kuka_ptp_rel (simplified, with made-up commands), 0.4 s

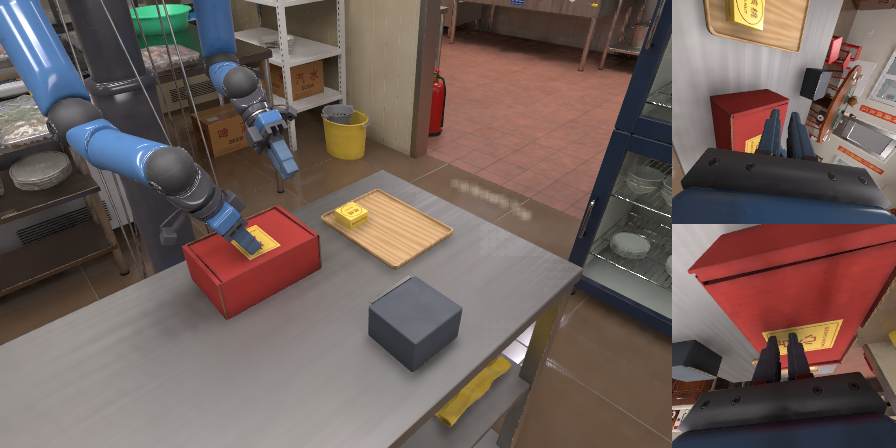R joints -11 18 78 27 -88 -78, 548 -24 107, 5 47 -88, -100 2 -4, 15. L joints -19 -19 123 -16 -57 -69, 470 132 178, 76 -2 -65, 65 -1 76, 14. Torso joints 774. Base. Camera 1197 -325 635, -64 51 -58, 64 77 -3

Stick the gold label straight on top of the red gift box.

R: PTP_REL {A1 -2.93, A2 0.52, A3 1.92, A4 -0.52, A5 -0.73, A6 3.62}
L: PTP_REL {A1 13.22, A2 4.09, A3 3.51, A4 12.28, A5 -11.47, A6 -15.62}
